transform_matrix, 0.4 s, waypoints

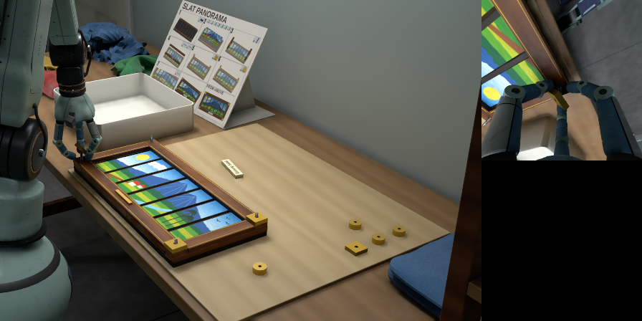R 183 238 861, 1 -1 -100, -55 84 -2, 29, tips 0 -24 146, 15 9 144, -22 13 145. Base. Camera -339 -1215 1561, 51 75 -43, 83 -55 2
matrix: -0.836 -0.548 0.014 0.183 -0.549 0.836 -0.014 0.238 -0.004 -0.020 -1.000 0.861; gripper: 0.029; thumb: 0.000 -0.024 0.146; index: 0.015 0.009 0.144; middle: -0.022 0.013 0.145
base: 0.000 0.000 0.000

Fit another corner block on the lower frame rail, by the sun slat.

matrix: -0.836 -0.548 0.014 0.182 -0.548 0.836 -0.015 0.238 -0.004 -0.020 -1.000 0.856; gripper: 0.013; thumb: 0.000 -0.018 0.144; index: 0.013 0.007 0.143; middle: -0.016 0.006 0.142
